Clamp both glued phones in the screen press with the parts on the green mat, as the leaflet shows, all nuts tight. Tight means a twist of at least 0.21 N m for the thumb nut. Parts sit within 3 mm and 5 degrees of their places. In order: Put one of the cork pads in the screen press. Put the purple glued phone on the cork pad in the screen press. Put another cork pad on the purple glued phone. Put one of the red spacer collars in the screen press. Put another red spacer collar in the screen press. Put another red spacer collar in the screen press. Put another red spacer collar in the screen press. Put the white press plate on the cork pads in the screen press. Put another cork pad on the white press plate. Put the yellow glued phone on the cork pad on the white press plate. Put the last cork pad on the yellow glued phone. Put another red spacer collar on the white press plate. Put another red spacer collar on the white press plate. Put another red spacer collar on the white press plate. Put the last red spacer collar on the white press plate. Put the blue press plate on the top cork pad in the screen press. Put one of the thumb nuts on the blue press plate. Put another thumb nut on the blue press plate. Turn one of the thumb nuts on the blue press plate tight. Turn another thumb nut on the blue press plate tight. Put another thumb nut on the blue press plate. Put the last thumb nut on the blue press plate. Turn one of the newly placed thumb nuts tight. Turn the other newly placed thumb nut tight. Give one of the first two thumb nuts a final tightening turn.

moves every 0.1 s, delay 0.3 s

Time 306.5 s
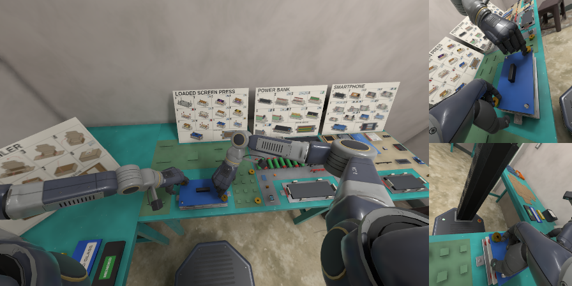C549 R516647312499600500443500418026t515521625i513581625m507544574r490541566l479539560e596581305 L465647312501600500423501436025t515479624i515422625m506456574r490460566l479461559e380564264

R508500484i501499500 L496500516i498499501e507489515
R503501483i501503501 L502500516i498495501e509494518
R498501483i500506501 L506500515i497489502
R493500483i499509502 L511501511i497484503
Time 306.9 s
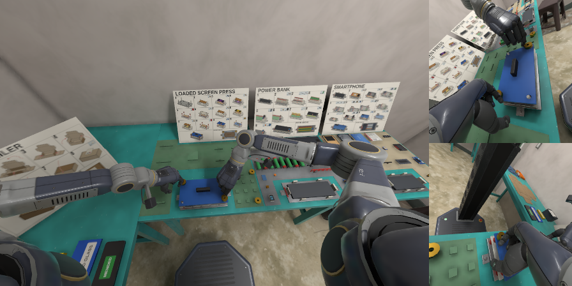C549 R520647311500600500442500418019t515521625i515566624m507544574r490541566l479539560e600580302 L461647314500600500423500436018t515479624i516436624m506456574r490460566l479461559e381558265

R489500483i499512502 L515500507i497480504
R484501490i498514503e491501507 L517500501i496473505
R482501498i498514502 L518500495i495466505
R490501501i499502500 L519500488i495461505
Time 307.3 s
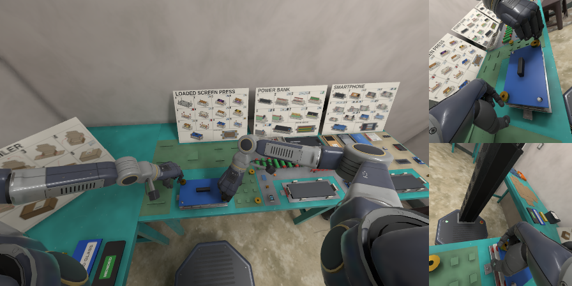C549 R521647305500600500443500418017t515521625i517562623m507544574r490541566l479539560e602581301 L462647320500600500423500436012t515479624i517447621m506456574r490460566l479461559e383557270

Ri500497499 L518500483i495457504
L517500479i495455503
L514501478i496453502
L502502486i496453501
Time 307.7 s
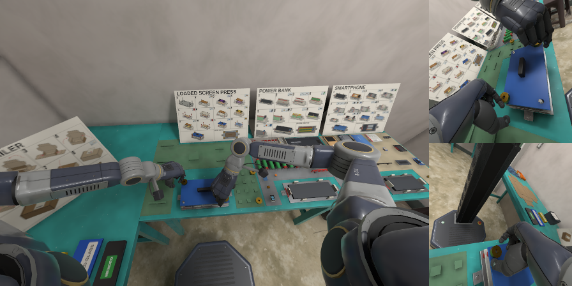C549 R515647303501600500443500418024t515521625i515576626m507544574r490541566l479539560e599582304 L464647319498600501424500435012t515479624i517447621m506456575r490460566l479461559e385561269

L490502494
L485501499i501513501
L484500506i502527502
L488500513i501530501e507475516
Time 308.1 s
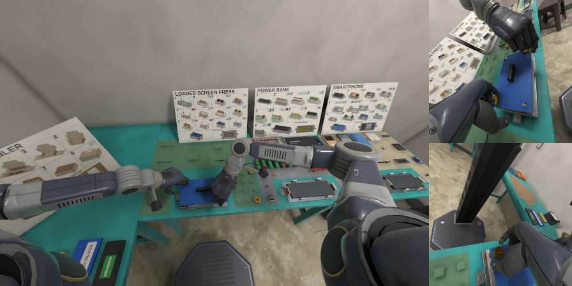C549 R514647303500600500443500418022t515521625i515573625m507544574r490541566l479539560e597582304 L464647312500600501423501436034t515479624i513403625m506456575r490460566l479461559e380563265

L489500519i498534500
L492500523i497537498
L499501520i499540497
L510500511i503529495
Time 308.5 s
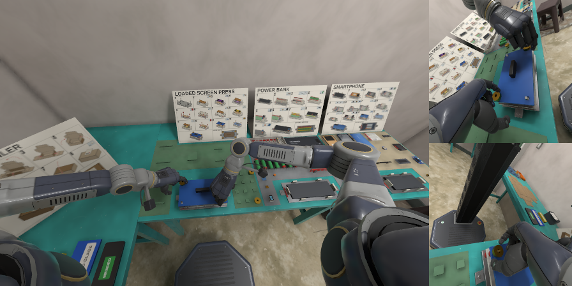C549 R514647303500600500443500418022t515521625i515573625m507544574r490541566l479539560e597582304 L461647313502600500422501437034t515479624i519403625m506456575r490460566l479461559e381555266

L517499505
L520500498i500503499
L522500492i499495502
L518501490i498490503
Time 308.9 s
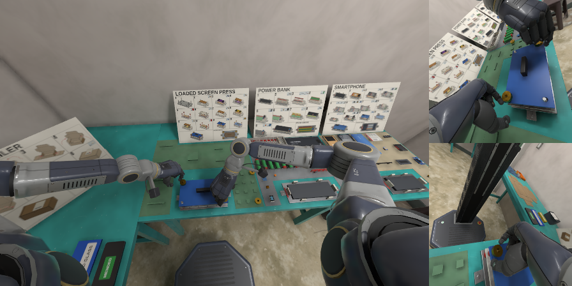C549 R514647302500600500443500418022t515521625i515573625m507544574r490541566l479539560e598582303 L462647321500600500423500436014t515479624i517442622m506456574r490460566l479461559e385553273

Li498489503
Li499492501
Li499492501
L500500499i500493501
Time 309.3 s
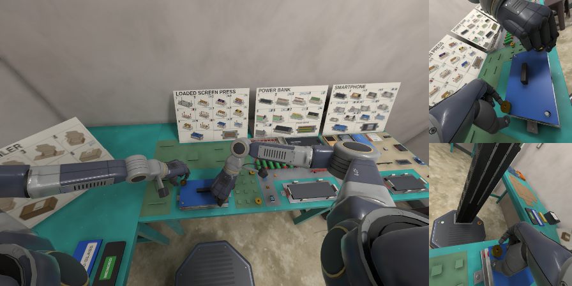C549 R514647302500600500443500418022t515521625i515573625m507544574r490541566l479539560e598582303 L469647321500600500424500436016t515479624i516439623m506456575r490460566l479461559e386561274

hold
R500500501
hold
hold
